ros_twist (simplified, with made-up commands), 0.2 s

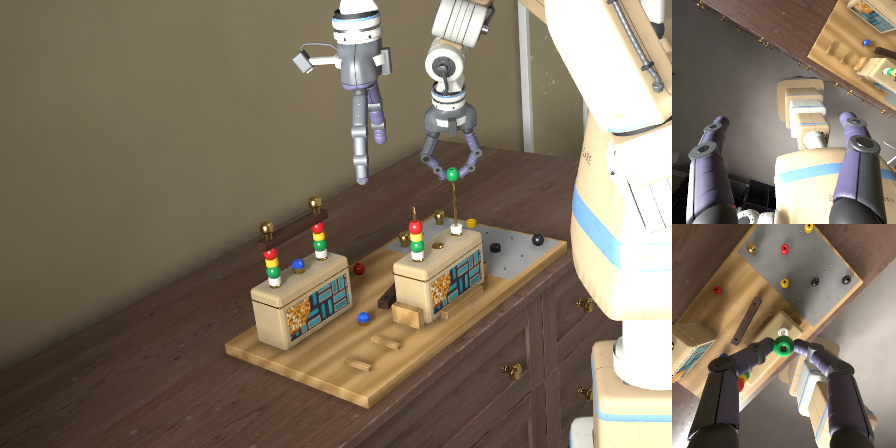R 325 -328 258, 5 -25 -97, -98 -20 0, 18, tips 0 -18 146, 0 17 146. L 375 164 474, 0 0 -100, 0 -100 0, 126, tips 0 75 146, 0 -74 147. Base. Camera 158 1274 858, 22 -89 -39, -97 -19 -12

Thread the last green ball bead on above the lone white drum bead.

right_twist: {linear: {x: 0.000, y: 0.002, z: -0.029}, angular: {x: 0.00, y: 0.00, z: 0.00}}
right_gripper: {position: 0.003}
right_thumb: {thumb_x: 0.000, thumb_y: 0.000, thumb_z: 0.000}
right_index: {index_x: 0.000, index_y: 0.000, index_z: 0.000}
left_twist: {linear: {x: 0.000, y: 0.000, z: 0.000}, angular: {x: 0.00, y: 0.00, z: 0.00}}
left_gripper: {position: 0.126}
left_thumb: {thumb_x: 0.000, thumb_y: 0.000, thumb_z: 0.000}
left_index: {index_x: 0.000, index_y: 0.000, index_z: 0.000}
cmd_vel: {linear: {x: 0.000, y: 0.000}, angular: {z: 0.00}}
